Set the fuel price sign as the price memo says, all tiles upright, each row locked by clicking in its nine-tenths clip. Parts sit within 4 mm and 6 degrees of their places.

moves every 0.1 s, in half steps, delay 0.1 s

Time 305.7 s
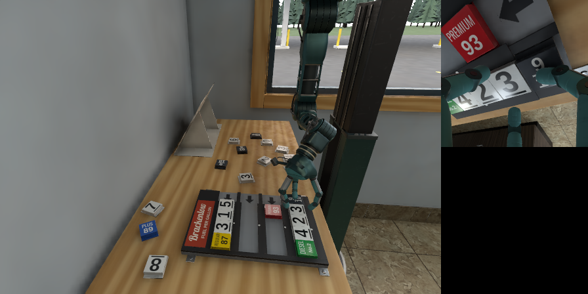C527 R560630405497597477592512538066t500457653i533519649m463521653e584581490

R497514497t500497500i510506506m498501500
R489496505498504499500t500492500i517510505m493504500
R477478522498510499500t500487500i525514503m488507500
R458470553499520496500t500488500i526515500
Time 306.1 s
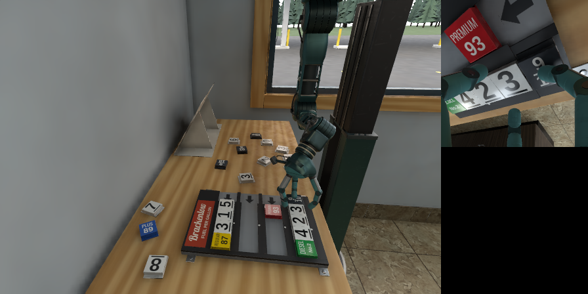C527 R557627407497597477593511535086t500450653i546527655m457525653e584581491

R442472583500528494500t500493500i512507498
R437484601501534491500i497498498
R440498604503540491500i492495499
R443504601506542492500
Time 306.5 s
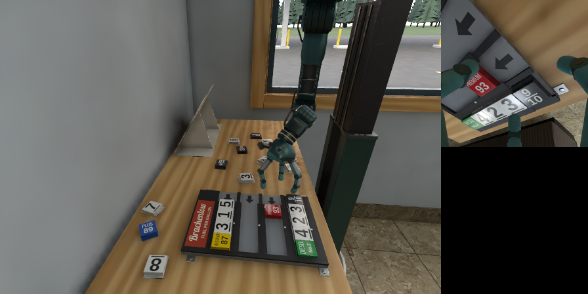C527 R544624427498598479599504510100t500443653i553531653m451528653e589580500

R443504601508544491500i496498500
R446506604508548491500
R447506608508552493500
R449504608508552493500
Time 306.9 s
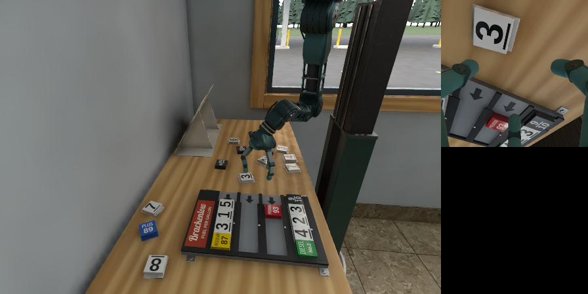C527 R532625450499599484597497474098t500443653i550529653m451528653e596579501

R449504608508554491500
R454506608508556493500
R456504610511556495500
R465502611511556495500
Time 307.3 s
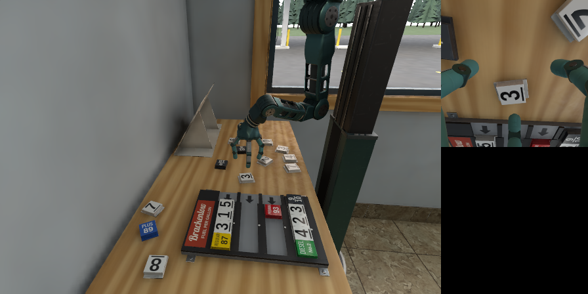C527 R524626471499599488581494442098t500443653i550529653m451528653e597580496

R474500615509554495500
R488502619509554495500
R501502619509556495500
R521502615510554497500
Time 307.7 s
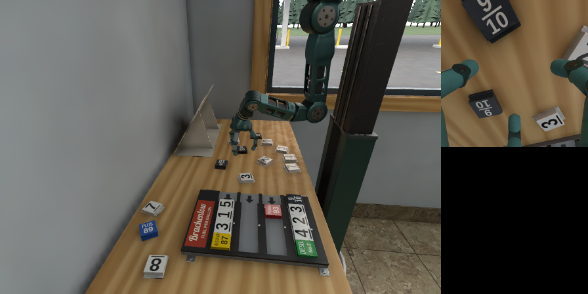C527 R520626500500600494545495411098t500443653i550529653m451528653e593580489

R533502607510552497500
R538502583510544497500
R532500557508532500500
R520500530506516498500
